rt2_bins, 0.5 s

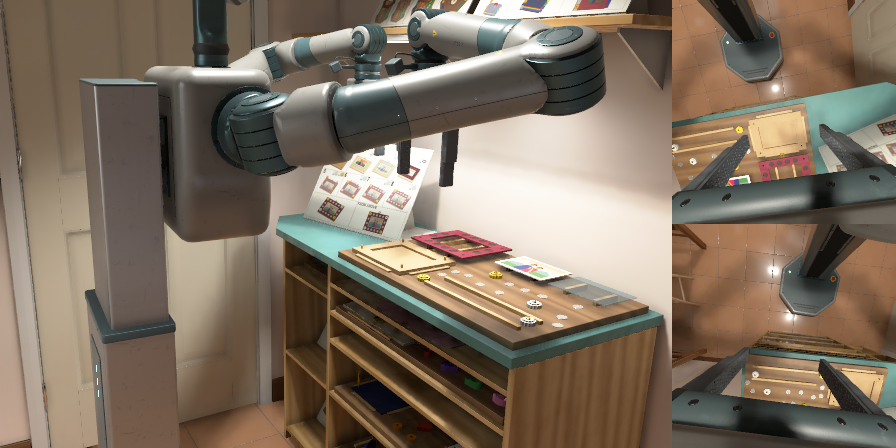R 403 -186 319, 0 0 -100, 0 100 0, 128. L 511 223 312, 0 0 -100, 0 100 0, 128. Base. Camera -291 -1162 524, 45 86 -25, 89 -46 2

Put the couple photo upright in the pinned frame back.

0 128 129 128 128 128 128 0 128 129 128 128 128 128 0 193 168 136
